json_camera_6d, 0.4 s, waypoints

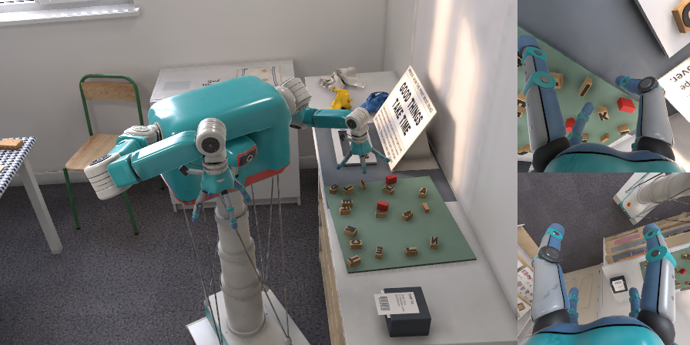R -93 91 1347, 8 81 59, 89 -32 33, 126, tips 0 -73 123, 72 0 123, 0 72 123, -72 0 123. L 404 -24 2062, 21 79 57, 4 -59 80, 49, tips 0 31 123, 94 0 110, 0 -31 123, -95 0 110. Base. Camera 1288, -8 -81 -58
{"right": {"position": [-0.093, 0.091, 1.347], "rotation": [-0.457, -0.494, 0.740, 0.887, -0.323, 0.332], "gripper": 0.126, "thumb": [0.000, -0.073, 0.123], "index": [0.072, 0.000, 0.123], "middle": [0.000, 0.072, 0.123], "ring": [-0.072, 0.000, 0.123]}, "left": {"position": [0.404, -0.024, 2.062], "rotation": [-0.976, 0.148, 0.158, 0.041, -0.593, 0.804], "gripper": 0.049, "thumb": [0.000, 0.031, 0.123], "index": [0.094, 0.000, 0.110], "middle": [0.000, -0.031, 0.123], "ring": [-0.095, 0.000, 0.110]}, "base": [0.000, 0.000, 0.000]}

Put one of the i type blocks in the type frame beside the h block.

{"right": {"position": [-0.093, 0.091, 1.347], "rotation": [-0.456, -0.494, 0.740, 0.887, -0.323, 0.331], "gripper": 0.126, "thumb": [0.000, -0.073, 0.123], "index": [0.072, 0.000, 0.123], "middle": [0.000, 0.072, 0.123], "ring": [-0.072, 0.000, 0.123]}, "left": {"position": [0.401, 0.012, 2.039], "rotation": [-0.964, 0.265, 0.005, -0.151, -0.565, 0.811], "gripper": 0.049, "thumb": [0.000, 0.032, 0.123], "index": [0.097, 0.000, 0.108], "middle": [0.000, -0.031, 0.123], "ring": [-0.096, 0.000, 0.108]}, "base": [0.000, 0.000, 0.000]}
